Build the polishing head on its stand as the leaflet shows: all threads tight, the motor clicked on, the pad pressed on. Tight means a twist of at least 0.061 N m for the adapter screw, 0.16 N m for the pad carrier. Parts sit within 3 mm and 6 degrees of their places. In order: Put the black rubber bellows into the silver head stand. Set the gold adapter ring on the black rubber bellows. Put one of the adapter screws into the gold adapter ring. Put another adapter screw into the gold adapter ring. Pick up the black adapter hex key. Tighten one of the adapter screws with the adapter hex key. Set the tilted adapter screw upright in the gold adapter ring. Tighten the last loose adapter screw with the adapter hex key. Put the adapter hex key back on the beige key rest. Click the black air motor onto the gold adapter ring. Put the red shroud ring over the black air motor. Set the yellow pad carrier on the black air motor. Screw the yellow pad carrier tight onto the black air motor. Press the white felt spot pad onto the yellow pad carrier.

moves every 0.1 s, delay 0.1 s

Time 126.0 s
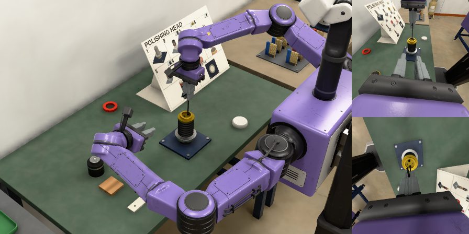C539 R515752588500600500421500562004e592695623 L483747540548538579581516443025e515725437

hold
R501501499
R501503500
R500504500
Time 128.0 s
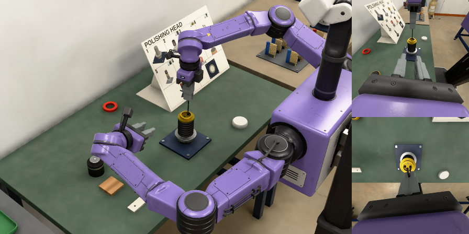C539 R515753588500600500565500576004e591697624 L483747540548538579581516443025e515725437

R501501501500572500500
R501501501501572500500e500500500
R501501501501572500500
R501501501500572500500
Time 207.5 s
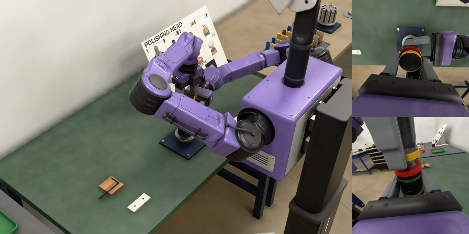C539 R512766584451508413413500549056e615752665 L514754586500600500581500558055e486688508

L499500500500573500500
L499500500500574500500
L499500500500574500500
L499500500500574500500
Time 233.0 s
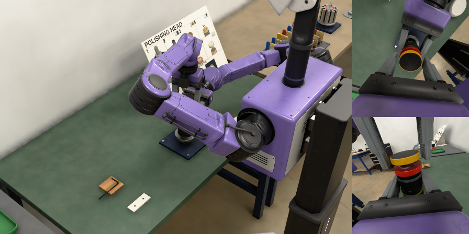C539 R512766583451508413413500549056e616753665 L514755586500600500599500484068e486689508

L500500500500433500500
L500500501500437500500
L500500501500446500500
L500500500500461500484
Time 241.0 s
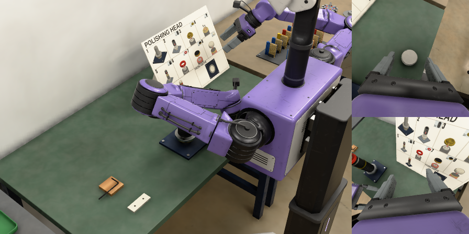C539 R550740659430571498497500600081e670722655 L565785608528572564591500459081e485710532

L507532514
L507533515
L507529514
L506524511
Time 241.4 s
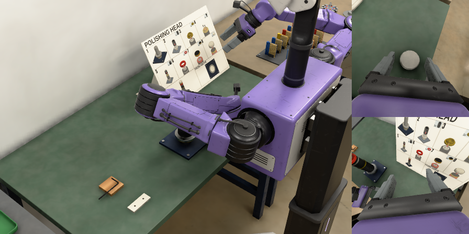C539 R550741660430571498497500600081e670722655 L567795613528572563591500459081e487720539

L504515507
hold
hold
hold
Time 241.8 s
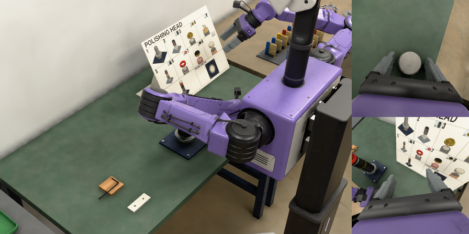C539 R550740660430571498497500600081e670722655 L568799615528572564591500459081e488723541

hold
L500500500500500499463
hold
hold
hold
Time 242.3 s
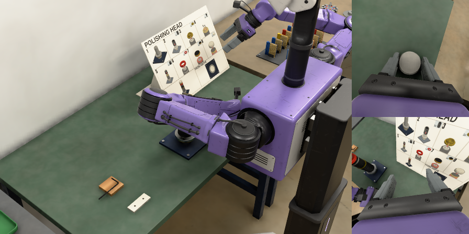C539 R550740660430571498497500600081e670722655 L568799615529572564591500459054e488723541

hold
hold
hold
L500488499
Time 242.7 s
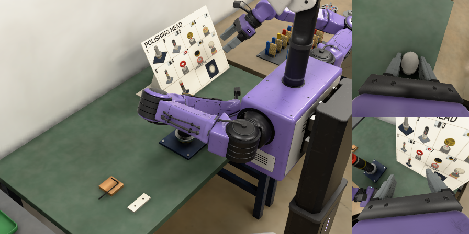C539 R550740660430571498497500600081e670722655 L568799615529572564591500459047e488723541

L499475499
L497460498
L495452497
L492443495500501500500
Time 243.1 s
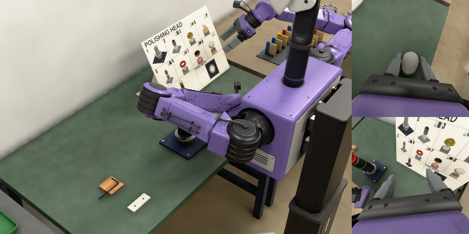C539 R550741660429571498497500600081e670722655 L567788614529572564591500459046e487714538

L490436493500502500500
L488430491
L486429490500502500500
L483430488500502500500
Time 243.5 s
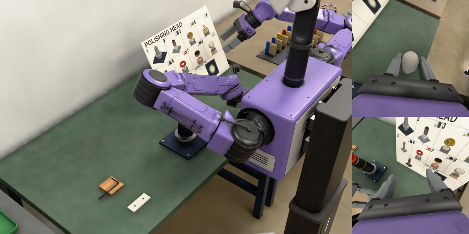C539 R550741660429571498497500600081e670722655 L563766611530572563591500458046e487696527

L478433485e499471445
L469441479500502500500e492490437
L459452472500503500500e488507431
L449468466
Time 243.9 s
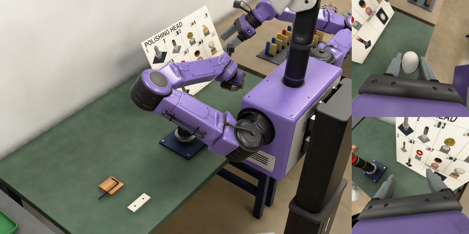C539 R551741660429571498497500600081e670722655 L556747606530572563590500456046e486689512

L443481462499503500500
L441493460
L440498459499502500500
L439501459499502500500
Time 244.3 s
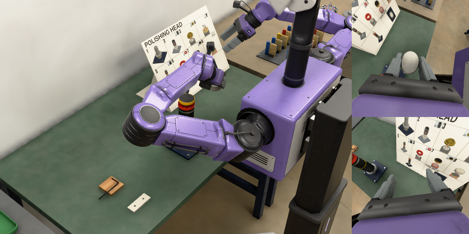C539 R550740659429571498497500600081e670722655 L535740592532572562589500454046e483701481

L439501459499502500500
L440501460499502500500
L444501462
L453502468499501500500
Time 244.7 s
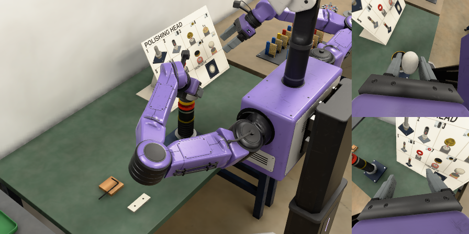C539 R550740659429571498497500600081e670722655 L515740578533572561588500452046e489713462

L465502476499501500500
L479502486
hold
hold
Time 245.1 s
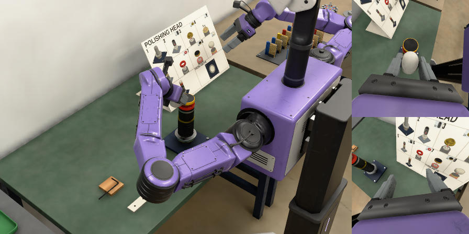C539 R550740659430571498497500600081e670722655 L506741572534572561587500451046e493717456

hold
hold
L506501511
L512502523
L520504536
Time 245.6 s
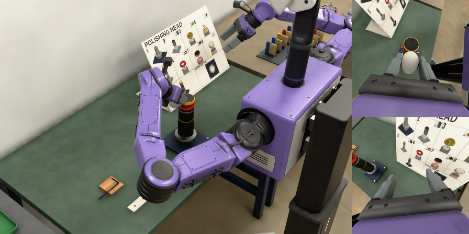C539 R550740659430571498497500600081e670722655 L506741573534572560587500451046e491715459

L523505540
L520506535
L514507525
L507509513
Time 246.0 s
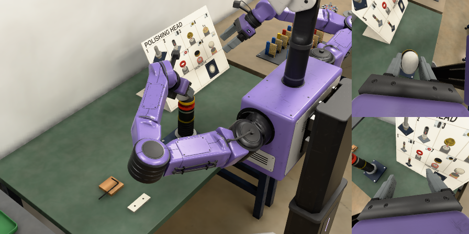C539 R550741660430571498497500600081e670722655 L513743585534573560587500451046e486710468

L503511505
L501512501
L501511500
L500508500
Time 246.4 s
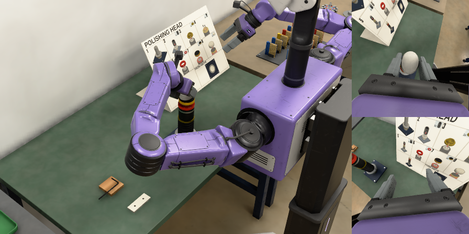C539 R550740659430571498497500600081e670722655 L515746588534572560587500451046e484709472

L500504500
hold
hold
L500501500500500500534
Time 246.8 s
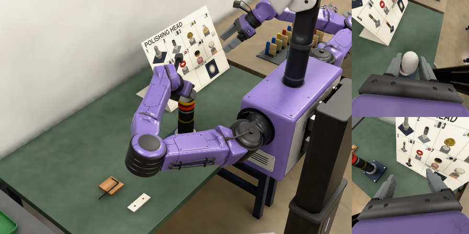C539 R550740659429571498497500600081e670722655 L515748588534572560587500451046e484710472

hold
R500500500
hold
L500498499
L498489497
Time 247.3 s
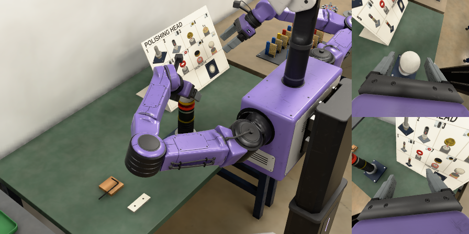C539 R550740660430571498497500600081e670722655 L515748588534572560587500451080e484710472

L496479494
L495474492
L496475492
L497484494
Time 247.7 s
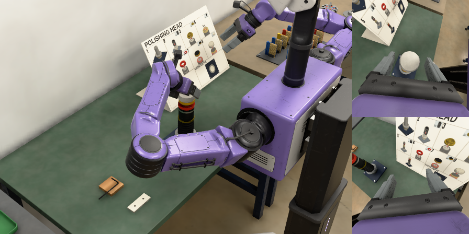C539 R550741660430571498497500600081e670722655 L513742586534572561587500451080e486709469

hold
hold
hold
L500500500500500500460
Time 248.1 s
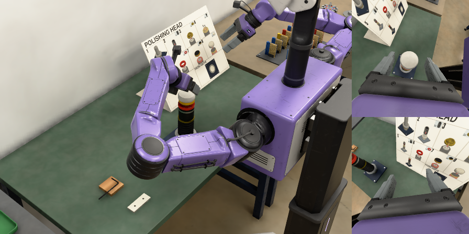C539 R550741660430571498497500600081e670722655 L513739585534572561587500451080e486709469

L500500500500500500460
L500500500500500500460
L500500500500500500480
hold
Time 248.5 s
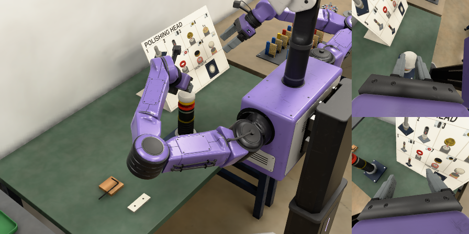C539 R550741660430571498497500600081e670722655 L513739585534572561587500451020e486709469

hold
L501500501
L503506505
L506511510
L506514510
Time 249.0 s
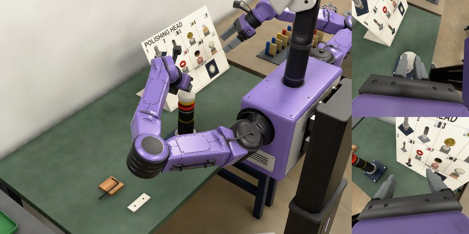C539 R550740659430571498497500600081e670722655 L514740587534572560587500451020e485708470

L504513508
L502512503
L501510501
L500507499
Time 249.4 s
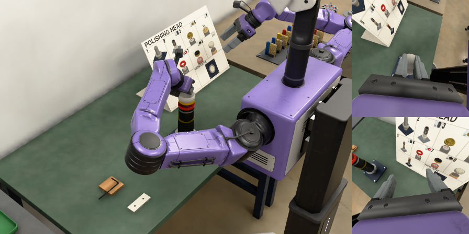C539 R550741660430571498497500600081e670722655 L515744589534572561587500451020e484708472

hold
L500506500
hold
hold
L500497499
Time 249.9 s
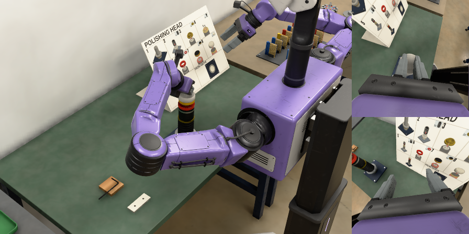C539 R551740659429571498497500600081e670722655 L515744589534571561587501451020e485709472

L500489499499500500515
L498479495
L494472490500500500525
L489467479
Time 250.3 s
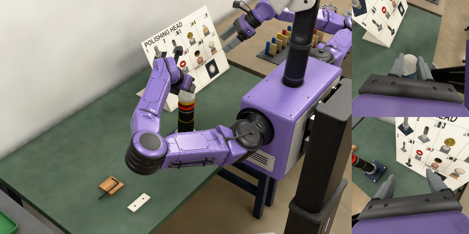C539 R550741660430571498497500600081e670722655 L514739587534572561587500451060e485708471

L483466470
L477471460
L475478455
L477487459
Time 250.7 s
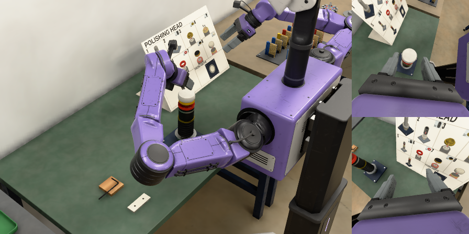C539 R550741660429571498497500600081e670722655 L508729578534572561587500451060e489709464

L483493468
L490497482
hold
hold
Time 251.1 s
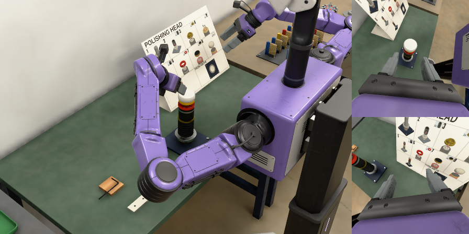C539 R550740659430571498497500600081e670722655 L503727567534571561587500451060e494715455

hold
hold
hold
hold
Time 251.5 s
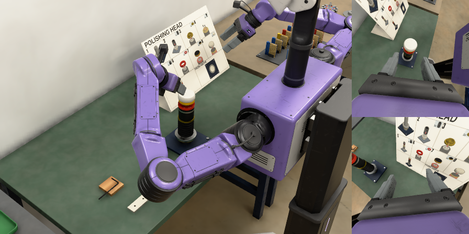C539 R550740659430571498497500600081e670722655 L503727567534572561587500451060e494715455

hold
hold
hold
hold
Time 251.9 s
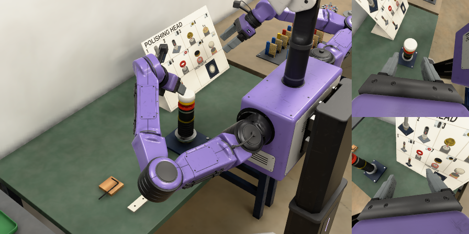C539 R550741660430571498497500600081e670722655 L503727567534572561587500451060e494715455

done
